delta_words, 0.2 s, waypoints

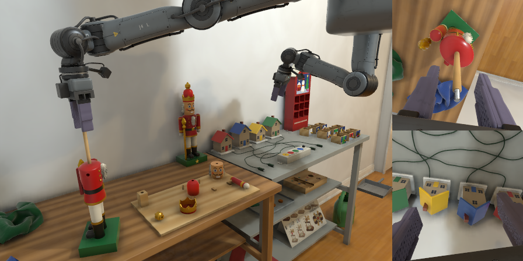R 413 212 1365, -16 96 23, -59 9 -80, 94. L -308 160 682, 0 100 0, 66 -1 -75, 46. Base. Camera 520, -1 27 96, 100 5 0

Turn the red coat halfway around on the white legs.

L left 1 down 21 away 1 tipaway 0 close 40 B500500500
